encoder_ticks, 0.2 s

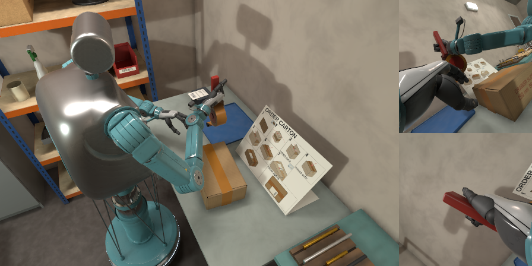R joints 28 20 -48 103 99 35 21, 542 -37 1170, 50 76 41, 80 -59 12, 0, tips 65 97 78, 21 40 75, 5 42 69. L joints 20 41 -61 111 26 0 25, 367 -5 940, 21 -71 -67, -55 48 -68, 52, tips 15 -15 124, 21 -78 126, 4 -86 126. Torso joints 384. Base. Camera -110 -788 1795, 43 58 -70, 79 -61 -2
2362,2277,1503,3221,3170,2445,2285,0,65,97,78,21,40,75,5,42,69,2278,2513,1354,3317,2340,2046,2330,52,15,-15,124,21,-78,126,4,-86,126,384,0,0,2048

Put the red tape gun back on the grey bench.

2374,2310,1525,3229,3164,2409,2374,0,64,95,79,22,40,68,5,44,62,2402,2602,1339,3449,2368,1883,2337,46,15,-17,124,21,-76,126,4,-80,126,384,0,0,2048
